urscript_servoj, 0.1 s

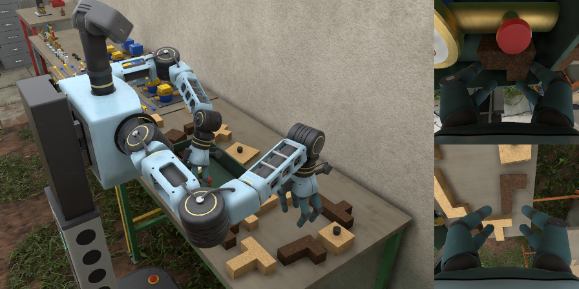R joints 120 99 -110 111 -91 101 -73, 359 -478 962, 0 0 -100, -9 -100 0, 46, tips 19 -31 131, 19 31 131, -19 31 131, -19 -31 131. L joints 98 -5 -107 97 -59 66 -1, 231 -119 882, -41 -6 -91, 0 -100 7, 69, tips 19 42 131, 19 -43 131, -19 -25 130, -19 24 129. Torso joints 659. Base. Camera -222 -1021 1660, 45 72 -53, 84 -55 -3
servoj([2.0963, 1.7355, -1.9262, 1.9345, -1.5943, 1.7545, -1.2675]) # right
rq_move(150) # right
set_thumb([0.019, -0.031, 0.131]) # right
set_index([0.019, 0.031, 0.131]) # right
set_middle([-0.019, 0.031, 0.131]) # right
set_ring([-0.019, -0.031, 0.131]) # right
servoj([1.7070, -0.0793, -1.8648, 1.6936, -1.0223, 1.1512, -0.0118]) # left
rq_move(97) # left
set_thumb([0.019, 0.042, 0.131]) # left
set_index([0.019, -0.043, 0.131]) # left
set_middle([-0.019, -0.025, 0.130]) # left
set_ring([-0.019, 0.024, 0.129]) # left
set_torso([0.659])
set_base([0.000, 0.000, 0.0000])

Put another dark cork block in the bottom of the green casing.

rq_move(149) # right
set_thumb([0.019, -0.031, 0.132]) # right
set_index([0.019, 0.031, 0.132]) # right
set_middle([-0.019, 0.031, 0.132]) # right
set_ring([-0.019, -0.032, 0.132]) # right
servoj([1.6675, -0.0968, -1.9077, 1.6697, -1.0562, 1.1159, -0.0250]) # left
rq_move(129) # left
set_thumb([0.019, 0.036, 0.131]) # left
set_index([0.019, -0.032, 0.131]) # left
set_middle([-0.019, -0.031, 0.131]) # left
set_ring([-0.019, 0.030, 0.130]) # left
set_base([0.000, 0.000, -0.0001])
